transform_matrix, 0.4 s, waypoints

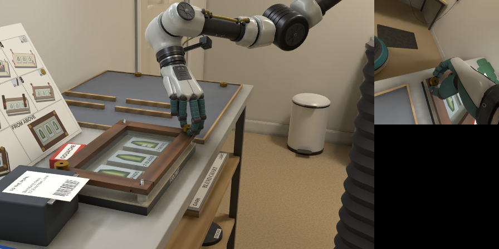R 565 -320 68, 0 0 -100, 27 96 0, 32, tips 15 23 124, 23 70 125, 7 70 125, -10 40 66, -22 40 59. Base. Camera 1235 373 434, -65 -68 -35, -73 68 3
matrix: -0.963 0.270 -0.002 0.565 0.270 0.963 0.002 -0.320 0.003 0.001 -1.000 0.068; gripper: 0.032; thumb: 0.015 0.023 0.124; index: 0.023 0.070 0.125; middle: 0.007 0.070 0.125; ring: -0.010 0.040 0.066; little: -0.022 0.040 0.059
base: 0.000 0.000 0.000

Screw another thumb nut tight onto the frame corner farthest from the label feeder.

matrix: -0.961 0.276 -0.004 0.565 0.276 0.961 0.005 -0.321 0.005 0.004 -1.000 0.068; gripper: 0.026; thumb: 0.015 0.027 0.124; index: 0.023 0.065 0.125; middle: 0.007 0.065 0.125; little: -0.021 0.040 0.059
